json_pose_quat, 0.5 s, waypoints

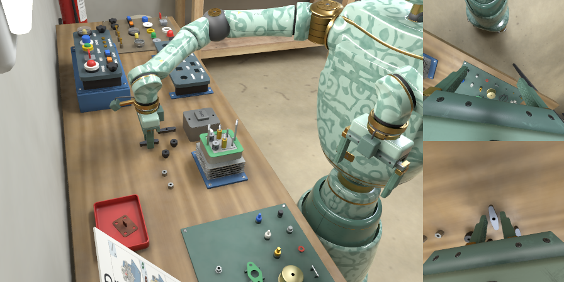R 572 -389 17, -1 -1 -100, -30 -95 1, 29. L 340 138 198, 0 -1 -100, 0 100 -1, 110. Base. Camera 958 368 740, -49 -59 -65, -80 59 6
{"right": {"position": [0.572, -0.389, 0.017], "rotation": [0.005, 0.988, -0.152, -0.006], "gripper": 0.029}, "left": {"position": [0.340, 0.138, 0.198], "rotation": [0.000, 0.000, 1.000, -0.004], "gripper": 0.110}, "base": [0.000, 0.000, 0.000]}

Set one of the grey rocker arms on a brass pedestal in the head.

{"right": {"position": [0.571, -0.389, 0.016], "rotation": [0.005, 0.988, -0.152, -0.005], "gripper": 0.000}}
